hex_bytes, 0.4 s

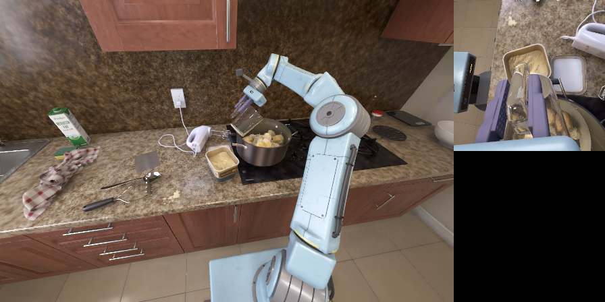R 48 269 579, -70 66 -27, -38 -2 92, 22. Base. Head -9 41. Camera 1504, 0 66 75, 100 0 0

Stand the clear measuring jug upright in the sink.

82F6AB94389D4C76F2FF9800800800800800
